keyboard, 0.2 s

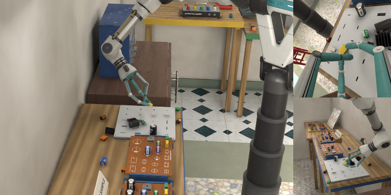R 33 966 1846, 60 63 -49, -68 72 10, 28, tips 0 24 184, 16 6 198, -18 7 198. Base. Camera 1033, 1 45 89, 100 -2 0

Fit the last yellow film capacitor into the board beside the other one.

> d5 r9 s32 k9 q13 j9 x15
